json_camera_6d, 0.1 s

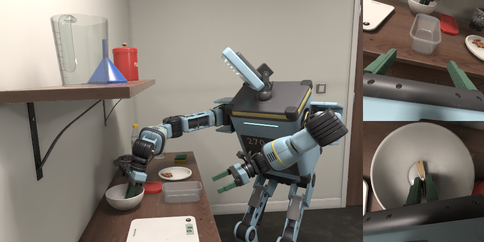R -210 310 1060, -28 96 -3, -48 -11 87, 12. L 149 259 1105, -91 42 2, -5 -17 98, 110. Camera 506, -4 -99 -17
{"right": {"position": [-0.210, 0.310, 1.060], "rotation": [-0.833, -0.261, -0.488, -0.476, -0.114, 0.872], "gripper": 0.012}, "left": {"position": [0.149, 0.259, 1.105], "rotation": [-0.413, -0.893, -0.177, -0.054, -0.171, 0.984], "gripper": 0.110}}

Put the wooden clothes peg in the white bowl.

{"right": {"position": [-0.210, 0.313, 1.061], "rotation": [-0.837, -0.261, -0.482, -0.468, -0.116, 0.876], "gripper": 0.034}, "left": {"position": [0.149, 0.259, 1.105], "rotation": [-0.413, -0.893, -0.177, -0.054, -0.171, 0.984], "gripper": 0.110}}
